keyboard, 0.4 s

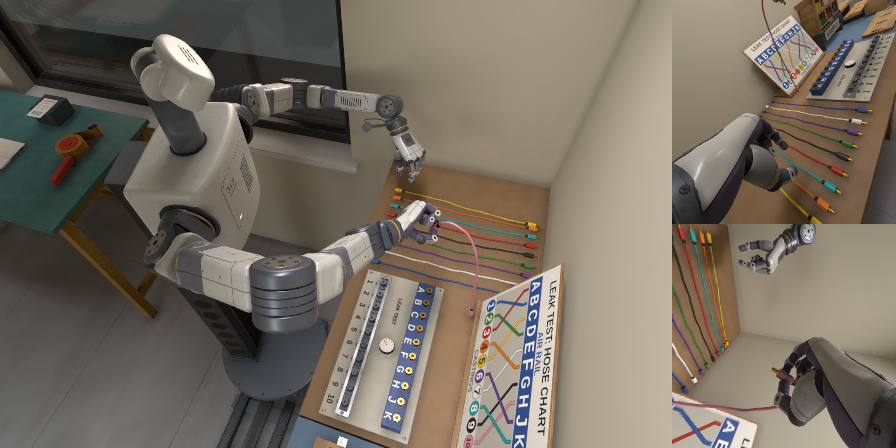R 176 872 600, 86 50 -7, 16 -15 98, 1, tips 18 36 103, 19 59 109, 6 46 62, -10 44 56, -23 42 51. L 135 1060 937, -1 97 -23, -55 19 81, 16, tips 15 -25 125, 15 -68 126, 6 -44 74, -9 -40 66, -22 -39 60. Base. Camera 1203, -7 81 58, 100 8 0

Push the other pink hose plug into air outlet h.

R> d30 r20 w83 i6 q7 j5 x1 thumb 0 8 -6 index 2 -9 -8 L> d79 f16 s17 k1 q5 j10 x1
